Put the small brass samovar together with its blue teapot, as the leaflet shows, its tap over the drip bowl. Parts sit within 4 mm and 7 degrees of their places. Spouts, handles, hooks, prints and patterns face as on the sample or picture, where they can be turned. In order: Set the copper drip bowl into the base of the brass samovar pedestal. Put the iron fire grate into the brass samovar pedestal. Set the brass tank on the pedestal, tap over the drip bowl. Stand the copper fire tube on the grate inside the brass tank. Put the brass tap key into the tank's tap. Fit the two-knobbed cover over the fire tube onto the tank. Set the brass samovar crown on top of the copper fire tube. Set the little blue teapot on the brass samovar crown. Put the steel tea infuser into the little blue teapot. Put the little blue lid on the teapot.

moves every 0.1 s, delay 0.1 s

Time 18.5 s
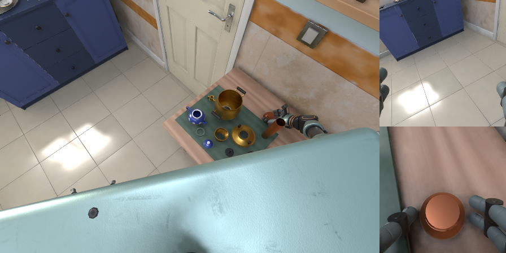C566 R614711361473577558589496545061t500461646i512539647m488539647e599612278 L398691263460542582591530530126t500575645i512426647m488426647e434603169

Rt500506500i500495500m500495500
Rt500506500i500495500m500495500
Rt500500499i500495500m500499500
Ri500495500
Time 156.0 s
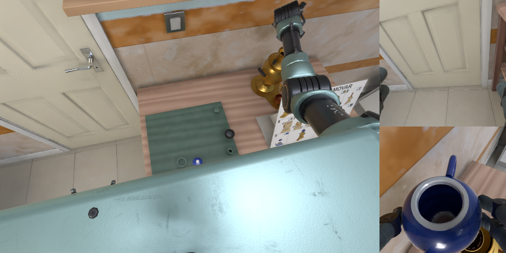C566 R614631428551567554573501431082t500448646i512548646m488547647e577594315 L399691262460542581591530530126t500575645i512426647m488426647e434603168

R517494502501507499500
R507496499
R501497498500501500500
hold
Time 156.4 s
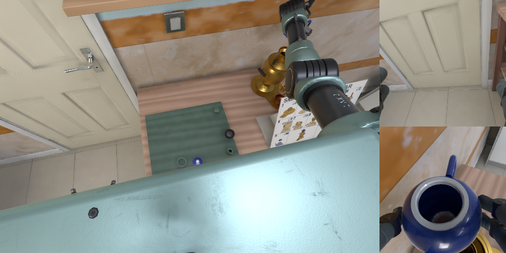C566 R620630429556566550566501425082t500448646i512548646m488547647e577586321 L399691262460542581591530530126t500575645i512426647m488426647e434603168

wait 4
R500497498
hold
hold
hold
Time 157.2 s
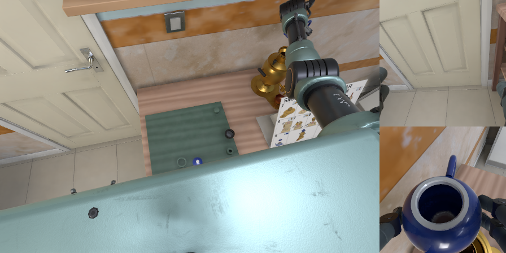C566 R621630429555566550566501425082t500448646i512548646m488547647e577586321 L399691262460542581591530530126t500575645i512426647m488426647e434603168

R498498494
R497499489
R496502483
R495504479
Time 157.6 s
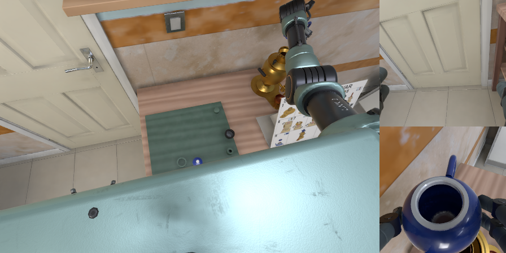C566 R620631426555566550566501425082t500448646i512548646m488547647e578589318 L399691262460542581591530530126t500575645i512426647m488426647e434603168

R495507477
R495509478
R496512485
R497514491
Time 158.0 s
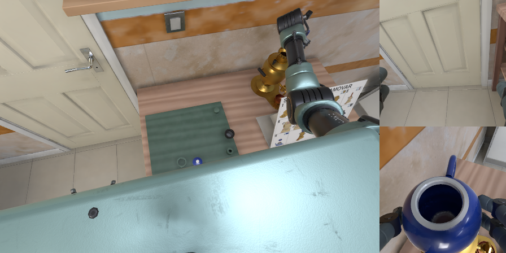C566 R618634418555566550566501425082t500448646i512548646m488547647e581600309 L398691262460542581591530530126t500575645i512426647m488426647e434603168

R498513496
R499511498
R499508499
R500507498
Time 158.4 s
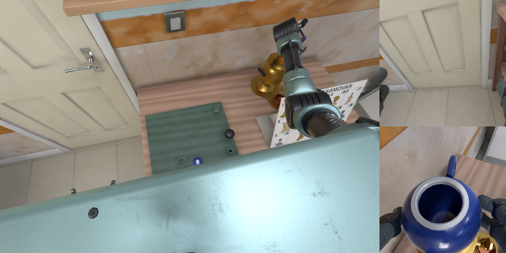C566 R617641416555566550566501425082t500448646i512548646m488547647e581602307 L399691262460542581591530530126t500575645i512426647m488426647e434603168

R500503498
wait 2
Rt500509500i500492500m500493500
Rt500499500i500500501m500500501
Rt500499500i500502500m500502500
R500499499t500498500i500503500m500503500
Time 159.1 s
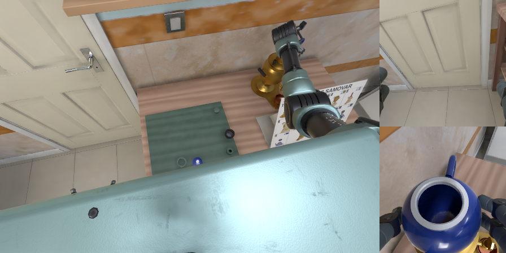C566 R617643416555566550566501425084t500447646i512548646m488548647e581602307 L399691262460542581591530530126t500575645i512426647m488426647e434603168

R500499499t500497500i500504500m500503500
Rt500493500i500508500m500508500
Rt500491500i500511500m500511500
hold
Rt500497500
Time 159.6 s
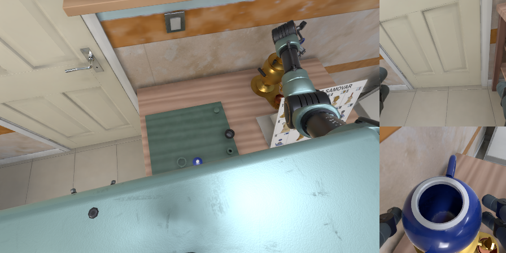C566 R617643416556566550566501425099t500440646i512557647m488556647e581602307 L399691262460542581591530530126t500575645i512426647m488426647e434603168

hold
hold
hold
R500493499
R500484499
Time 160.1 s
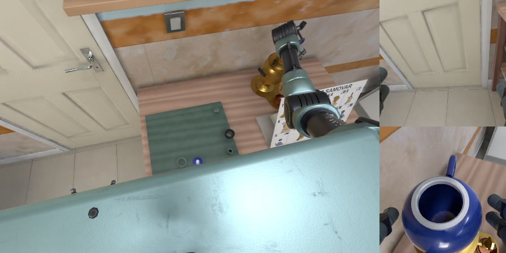C566 R617643416555566550566501425107t500437646i512561647m488561647e581602307 L399691262460542581591530530126t500575645i512426647m488426647e434603168

R500474499
R500466498
R498467497500496500500t500509500i500492500m500493500
R495477495499489499500t500513500i500488500m500489500
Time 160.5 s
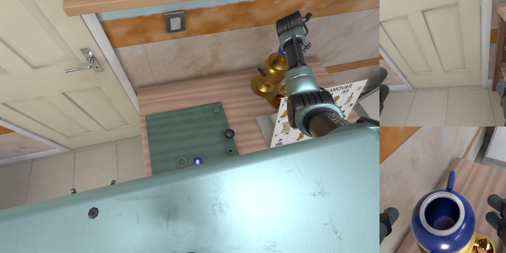C566 R617633416556566550566501425107t500437646i512561647m488561647e583601307 L399691262460542581591530530126t500575645i512426647m488426647e434603168

R491486490499484498500i500488500m500489500
R485492486499482498500t500507500i500488500m500489500
R479498482499481499500i500488500m500489500
R475504479499481499500t500504500i500495500m500490500
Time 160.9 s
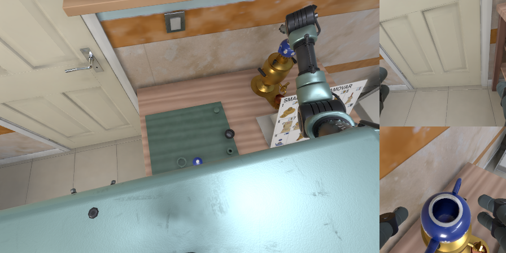C566 R613626413545566560581499441082t500449646i512549647m488549647e591604300 L399691262460542581591530530126t500575645i512426647m488426647e434603168

R473509478499481499500t500506500i500495500m500496500
R473513478499481498500t500508500i500496500m500496500
R474517479499482498500t500499500i500497500
R475521479499481499500t500503499i500493499m500492499
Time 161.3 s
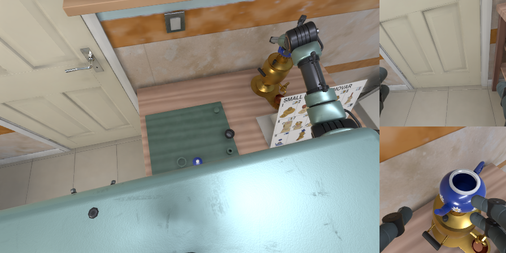C566 R601630404528566570594496467069t500455646i512541647m488541647e599607287 L399691263460542582591530530126t500575645i512426647m488426647e434603169

R477523479499481499500t500500499i500499500m500499500
R478526478499481498500t500508499i500496499m500496499
R479528479500481499500t500503500i500502500m500503500
R479531477500481499500
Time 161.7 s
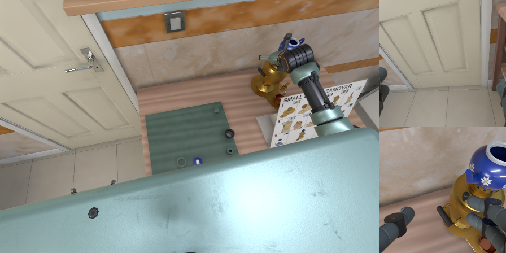C566 R590640395509567574600492494062t500458645i512537646m488537647e605609275 L398691263460542582591530530126t500575645i512426647m488426647e434603169

R479531476500481498500
R478531473500481498500
R478531470500481499500
R477532466501481499500
